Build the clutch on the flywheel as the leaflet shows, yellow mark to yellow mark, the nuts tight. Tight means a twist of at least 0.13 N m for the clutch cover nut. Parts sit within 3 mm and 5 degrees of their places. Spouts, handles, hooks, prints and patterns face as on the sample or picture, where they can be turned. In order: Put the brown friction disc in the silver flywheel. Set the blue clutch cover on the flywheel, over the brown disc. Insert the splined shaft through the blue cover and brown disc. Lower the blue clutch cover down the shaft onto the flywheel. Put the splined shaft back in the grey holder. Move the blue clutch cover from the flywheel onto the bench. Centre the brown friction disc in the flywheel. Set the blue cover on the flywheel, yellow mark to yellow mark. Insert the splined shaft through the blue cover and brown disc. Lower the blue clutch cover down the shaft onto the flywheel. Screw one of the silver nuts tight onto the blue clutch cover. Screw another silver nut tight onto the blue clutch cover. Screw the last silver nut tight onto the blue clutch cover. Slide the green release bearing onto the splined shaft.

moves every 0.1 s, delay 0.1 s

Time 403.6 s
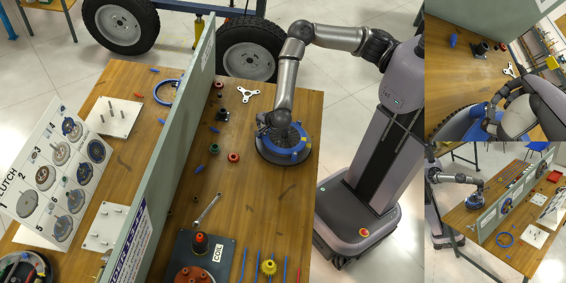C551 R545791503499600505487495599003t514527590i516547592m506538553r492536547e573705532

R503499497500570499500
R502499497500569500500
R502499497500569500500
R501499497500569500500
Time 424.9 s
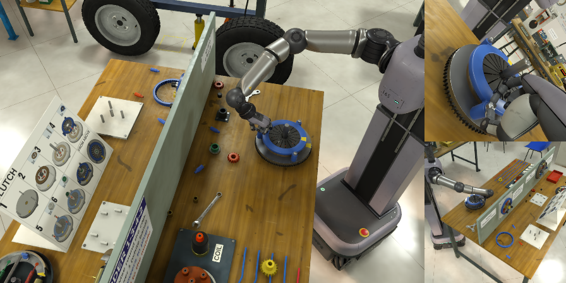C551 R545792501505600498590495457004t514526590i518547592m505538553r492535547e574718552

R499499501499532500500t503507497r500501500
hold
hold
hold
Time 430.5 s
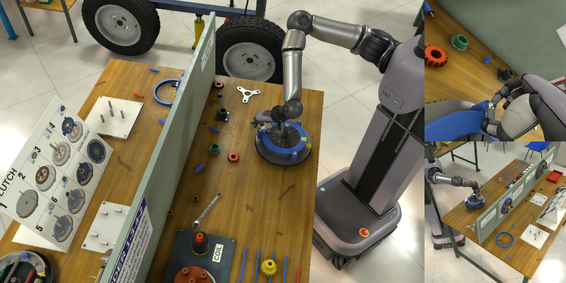C551 R545792503497600504431495572003t514526591i516547591m505537555r492534549e574704541

R502499496500573500500e496524471
R502499496500573500500e497526477
R501499496500573500500
R501499496500574500500
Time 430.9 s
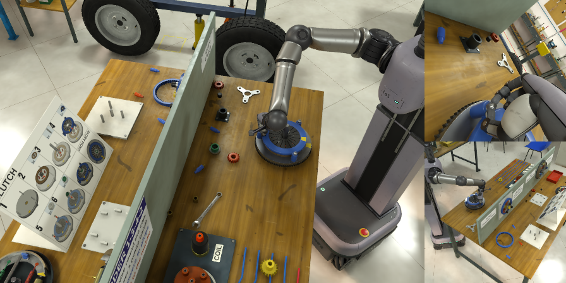C551 R545792503500600505503495600003t513526591i516547592m505537553r492535547e572712533

R500499496500574500500
R500499496500574501500
R499498497500573501500
R499498497500573501500
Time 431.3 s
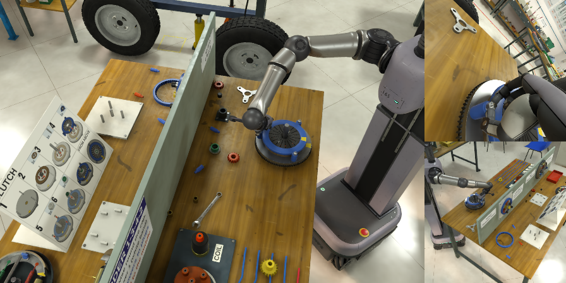C551 R546792502504600504574494567003t514526591i515547592m505537553r492535547e572719532

R498499498499574501500
R498499498499574501500
R498498499500574501500t502508496m500501500r500501499
R497498500500574500500
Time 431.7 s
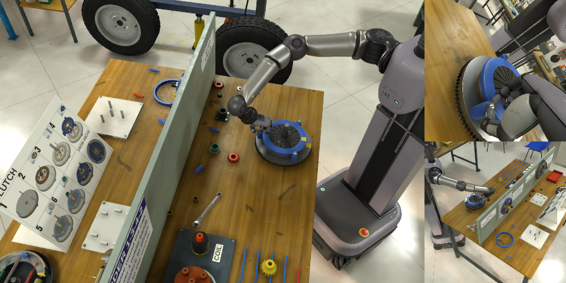C551 R546792501505600500600495495003t514526591i515547592m505537553r492535547e572720544

R498498500500571500500
R498498500499553500500
R499498500499531500500
hold
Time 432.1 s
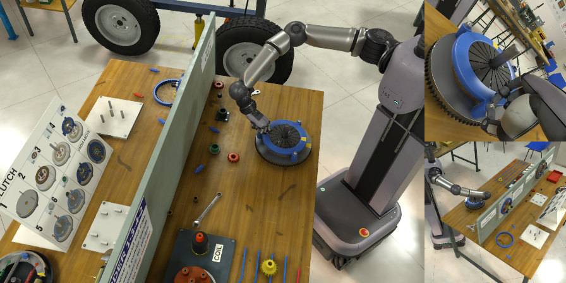C551 R545792501504600497573495432004t514527591i515548592m505538553r492536546e576719559

R500498500
hold
hold
R500498500500502501500t501504498i500497498
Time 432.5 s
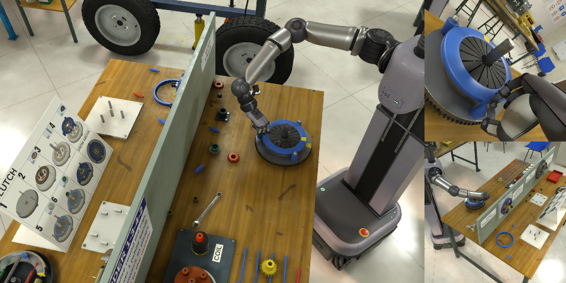C551 R545792501504600496569494427003t514527591i515548592m505538553r492536546e576719560

Rt499500500i500499500
R501498501500499501500t500498500i500501500
R501499500500492500500t500497500i500503500
R501499500500472500500t500495500i500504499
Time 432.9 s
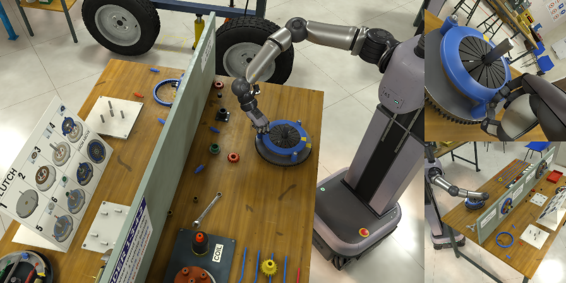C551 R545792501503600496568495427005t513526591i515549592m505538553r492536546e576718560

R502500499500452500500t500495500i499507499m500499502r500499502
R502499499500437500500t500498500m500499505r500499504
R503499499500430500500m500498506r500499505
R503498499500428500500t501501500m500499506r500499505
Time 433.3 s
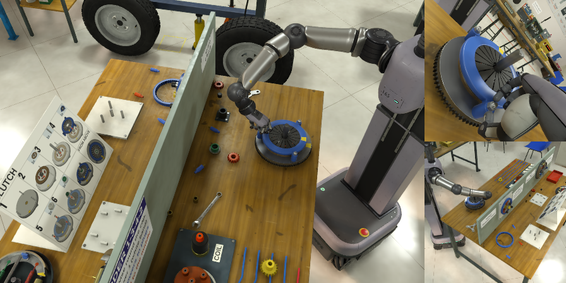C551 R545792501504600498595495469012t514521591i514556591m505537556r492535549e572720545

R503499500501427500500m500500504r500499504
R502499500501427500500m500501503r500499504
R502499501501427500500
R501498501500427500500
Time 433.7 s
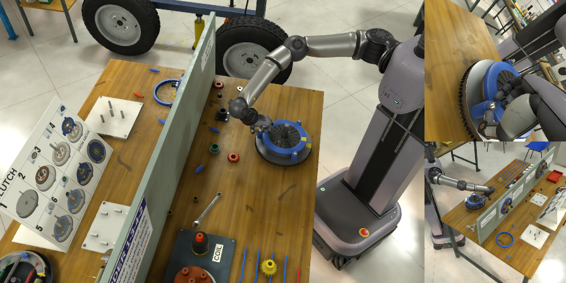C551 R545792501504600502589496546012t514522591i514557591m505537561r492534554e572719533

R501498501500427500500
R501498501500427500500
R501499501501427500500
R501499501501427500500
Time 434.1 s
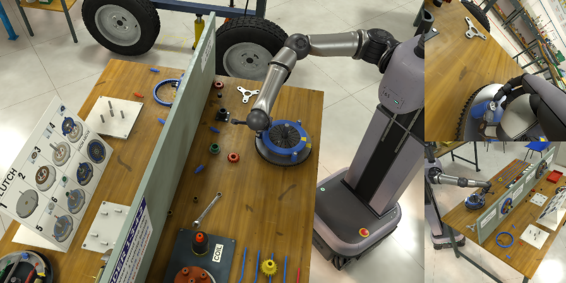C551 R545792502501600504528496596012t514522591i514557591m505537562r492534555e572712532

R501499501500427500500
R501498500500427500500
R501499500500427500500e505482538
R501499499500427500500
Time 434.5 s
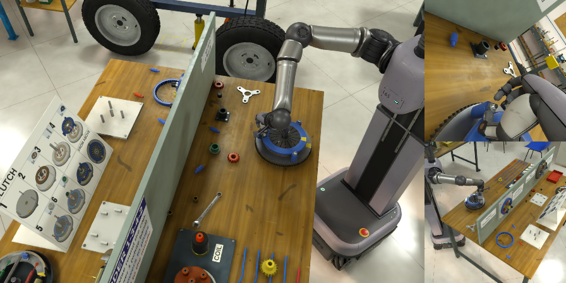C551 R544792503497600504442495581012t514522591i514557591m505537562r492534555e573705540

R501499499500427500500
R501499499500427500500
R501499499500427500500t500502500
R501499498500427501500t500503499i500498499e522500560
